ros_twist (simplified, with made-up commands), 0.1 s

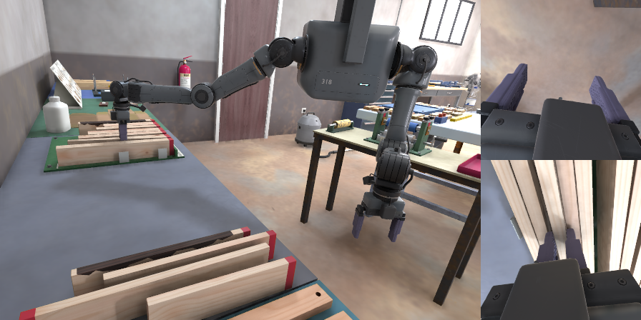R -3 -897 99, 2 -2 -100, -85 -53 0, 17. L 460 53 26, 0 0 -100, 0 -100 0, 94. Base. Camera 1180 -319 489, -93 -4 -35, -7 99 7

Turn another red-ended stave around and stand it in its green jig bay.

right_twist: {linear: {x: -0.005, y: 0.006, z: -0.008}, angular: {x: 0.00, y: 0.00, z: 0.00}}
right_gripper: {position: 0.027}
left_twist: {linear: {x: 0.000, y: 0.000, z: 0.000}, angular: {x: 0.00, y: 0.00, z: 0.00}}
left_gripper: {position: 0.094}
cmd_vel: {linear: {x: 0.000, y: 0.000}, angular: {z: 0.00}}
